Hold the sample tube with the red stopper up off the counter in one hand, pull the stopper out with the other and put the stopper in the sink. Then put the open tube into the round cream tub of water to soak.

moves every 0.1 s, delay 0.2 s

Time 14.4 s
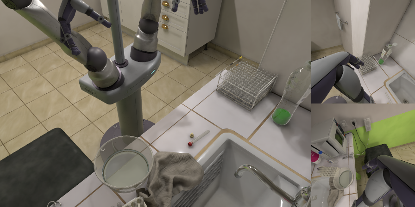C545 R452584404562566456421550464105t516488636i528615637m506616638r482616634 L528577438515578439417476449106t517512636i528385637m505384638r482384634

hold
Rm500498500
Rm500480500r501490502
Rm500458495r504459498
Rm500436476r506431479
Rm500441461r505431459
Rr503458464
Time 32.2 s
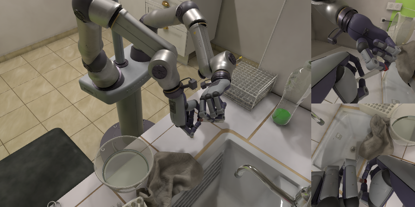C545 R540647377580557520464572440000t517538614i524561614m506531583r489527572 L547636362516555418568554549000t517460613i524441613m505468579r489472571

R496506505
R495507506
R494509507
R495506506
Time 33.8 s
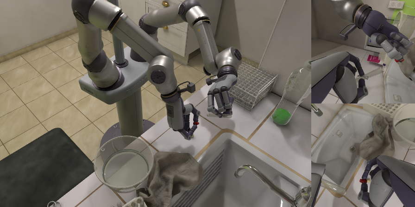C545 R538654377574562525468566432000t516538614i524562614m506532579r489528570 L555633366517554418566555550000t517460614i524440614m505468579r489472571

R536510476489486504500 L517489518501498502500
R535512477489487504500t501508493i499491494 L514490517501498502500t502492493i500508496
R534517478488487504500 L512491516501498502500
R532519479488487505500t501508494 L510490515501499502500
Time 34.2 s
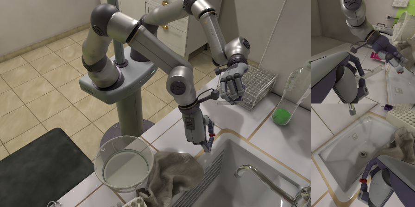C545 R551658367563571530480552417000t517538614i524562615m505532579r489528570 L564628375518555418563558553000t517460613i524440614m506468579r489472571

R528524479489488506500 L509492512501499502500
R524528479489488507500 L508491512501498502500
R519533480489488508500 L505492511501498502500
R515538481490488509500 L506492510501498502500
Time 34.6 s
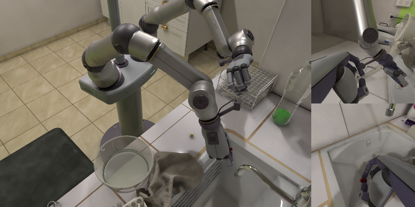C545 R563665358552580529493538408000t517538613i524563615m505532579r489528570 L569624381518557419560559555000t518460613i524439615m505468579r489472571

R509543481491489510500 L505493509
R504545482492490510500 L504494509501499501500
R501544485493490509500 L503494507502498501500
R498543487495492509500 L503495506
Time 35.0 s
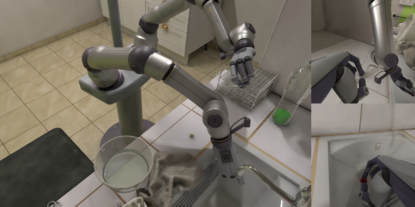C545 R570684348533591524508522403000t516538613i524563615m506532579r489528570 L572620386519558421557559557000t518460613i524439615m506468579r489472571

R496536490496494507500 L501495505501499500500
R496530493497495505500 L501497504
R496523494498496504500 L499497503
R498518496499498503500t502506497i500493496 L501498503500499501500t501492494i500508494
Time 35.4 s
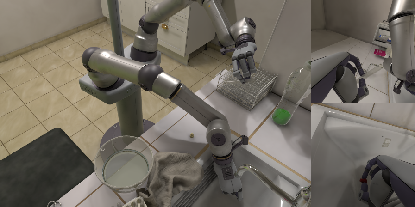C545 R569702343518596520518517403000t516538613i524563615m505532579r489528570 L573618389520560422555559559000t518460613i524439615m505468579r489472571

R499509498499499501500t501502499i500498499
Rt500499500i500501500
Ri500501500
Rt500498499i500501499
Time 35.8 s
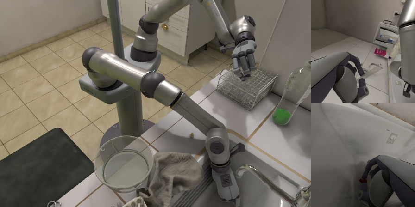C545 R568710341513597518521515403000t517538614i524563615m505532579r489528570 L573617390520560423554559560000t518460613i524439615m506468579r489472571

Rt500497499i500502499
Rt500494500i501506499m500500503r500500503
Rt501492502i501508500m500502510r500501510
Rt500496500i500505500m500502510r500501512
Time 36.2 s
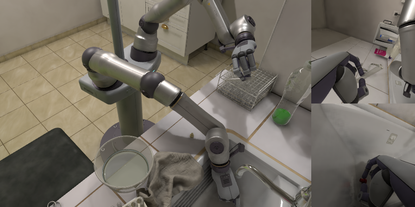C545 R568710341513598518521515403000t517536613i524565615m506532579r489528570 L573617390520560423554559560000t518460613i524439614m505468579r489472571

Rm500503510r500502511
Rt500501499m500503509r500502508
Rm500502508r500502506
Rm500501506
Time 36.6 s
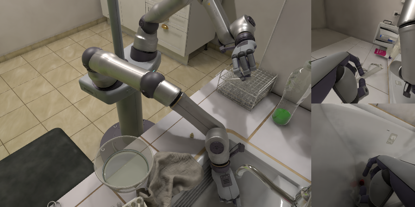C545 R568710341513598518521515403007t517530613i525572615m505534589r489529582 L573617390520560423554559560000t518460613i524439614m506468579r489472571

Rm500500504
hold
hold
hold
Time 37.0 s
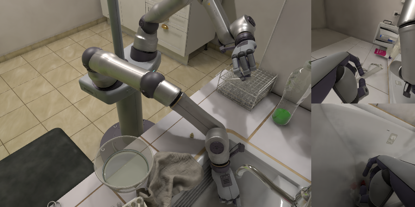C545 R568710341513598518521515403007t517530613i525572614m506536597r489531588 L573617390520560423554559560000t518460613i524439614m505468579r489472571

hold
hold
hold
hold
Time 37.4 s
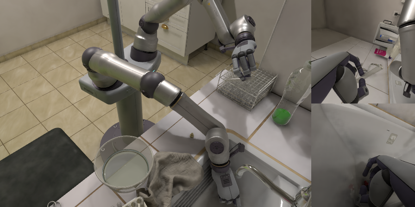C545 R568710341513598518521515403007t517530613i525572614m505536599r489531588 L573617390520560423554559560000t518460613i524439614m506468579r489472571

hold
hold
hold
hold
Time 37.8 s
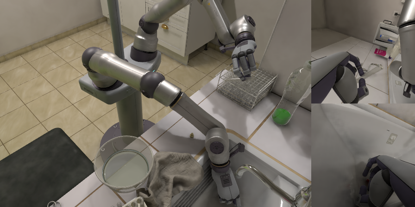C545 R568710341513598518521515403007t517530613i525572614m505536599r489531588 L573617390520560423554559560000t518460613i524439614m505468579r489472571

hold
hold
hold
R498487493499499498500 L494501495501500500500
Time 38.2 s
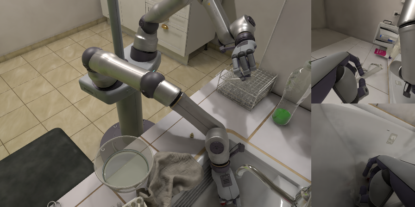C545 R568710341513598518521515403007t517530613i525572614m505536599r489531588 L573617390520560423554559560000t518460613i524439614m506468579r489472571

R496473485497498495500 L489503489501500501500
R491463478496498494500 L484504485502500501500
R486461475496498494500 L483504484502500501500
R480459473495498495500 L480505483502501501500
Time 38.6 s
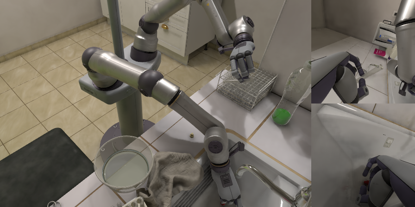C545 R567704337516597516523512403007t517530613i525572614m506536599r489531588 L571618388520561423553559561000t518460613i524439614m505468579r489472571

R476460475495499496500 L481505484502500502500
R471461476496499497500 L481504484502500501500
R469462477496499498500 L481504484502500501500
R467464479496500499500 L482504484502500501500
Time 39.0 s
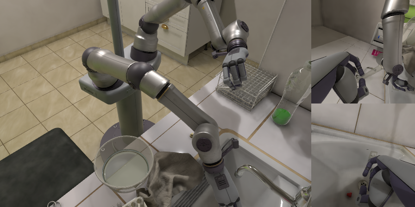C545 R559686326523597509526503403007t517530613i525572614m505536599r489531588 L563620381518564425552558562000t518460613i524439614m506468579r489472571

R465464482496500499500 L480504484
R462467484496499501500 L481504485501500501500
R460466486495499502500 L479503484502500501500
R460468489496499502500 L480505484
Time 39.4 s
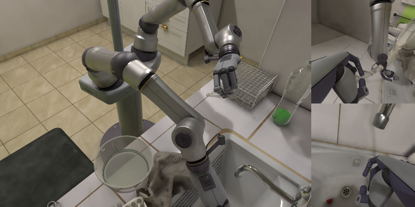C545 R546672318525597504527497404007t517530613i525572614m505536599r489531588 L555622375517566427552557564000t518460613i524439614m506468579r489472571

R459468492496499502500 L478504484501499500500
R457469495496499504500 L478504484502499501500
R457469498496498505500 L476503484502499501500
R457470501496497505500 L476505484
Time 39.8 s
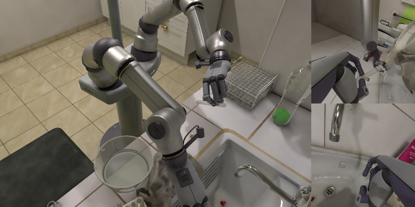C545 R526656312522597497528491405007t517530613i525572614m506536599r489531588 L545624367517568429551556566000t518460613i524439614m505468579r489472571

R457471505497497506500 L474504483501499500500
R458471510497497507500 L473505483502499501500
R458471513496495508500 L470505483502499501500
R460471517496494509500 L468507482502499501500
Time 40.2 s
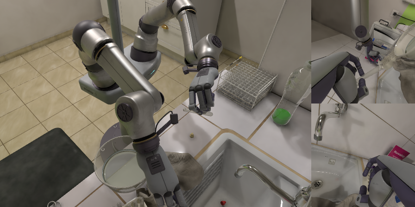C545 R507643312515599492533487406007t517530613i525572614m506536599r489531588 L534626360517570431549555568000t518460613i524439614m506468579r489472571

R462473521496493510500 L466507481502498501500
R464473526496491512500 L464508482
R467474530496489513500 L461509482501498500500
R473477531496488513500 L463510483502497501500
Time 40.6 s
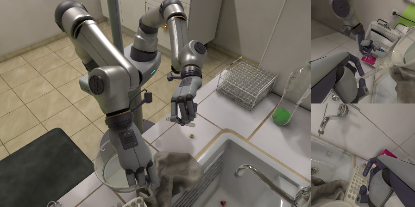C545 R489631320503599486542486410007t517530613i525572614m506536599r489531588 L520629353517573434547553571000t518460613i524439614m505468579r489472571

R478480530496488513500 L464510485502497501500
R482482529496487513500 L466511487502497501500
R486484527496487512500 L468512488501497501500
R488487525496487512500 L471514490501497501500
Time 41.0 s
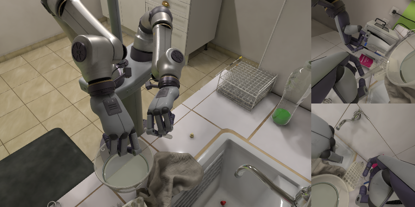C545 R475620333486597478559490420007t517530613i525572614m506536599r489531588 L504634346519575437544552574000t518460613i524439614m506468579r489472571

R489488524496487512500 L472516492502497501500
R489488522496487512500 L474517493502497500500
R489489520495487512500 L476519493502496501500
R486490519495488513500 L478523494503496501500
